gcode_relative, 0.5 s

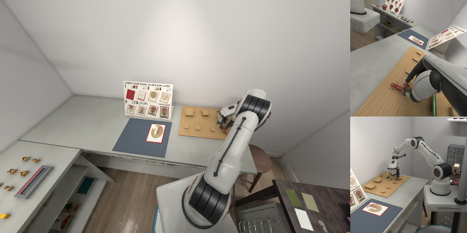R 454 -398 848, -21 8 -97, 33 94 1, 6, tips 21 47 176, 22 86 178, 9 62 105, -14 57 94, -31 55 84. Base. Camera 18 131 1566, 66 -20 -72, -29 -96 0

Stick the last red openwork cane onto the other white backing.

G91 G1 X0.4 Y0.7 Z-10.7 A-0.2 B0.1 C0.0 S8.6
M100 (thumb) 0.0 -1.0 0.0
M100 (index) 0.2 1.3 0.0
